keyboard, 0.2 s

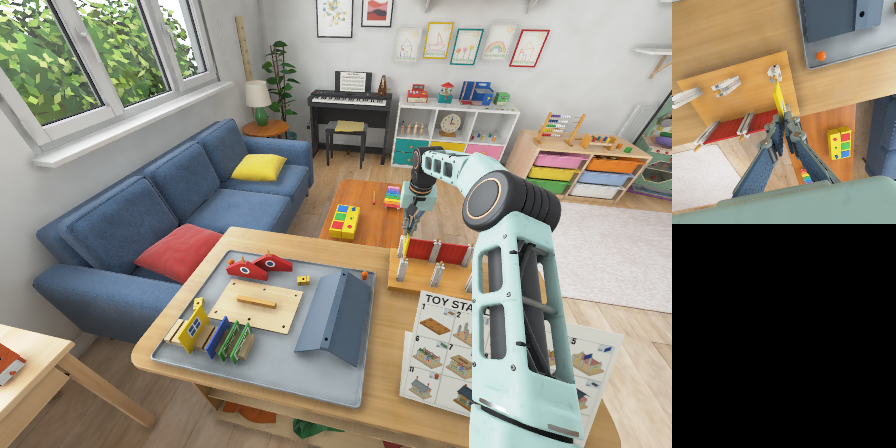R 246 592 692, 2 99 14, -98 -1 18, 5. Base. Camera 810, 0 63 77, 100 0 0

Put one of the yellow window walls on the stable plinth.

> f9 x5
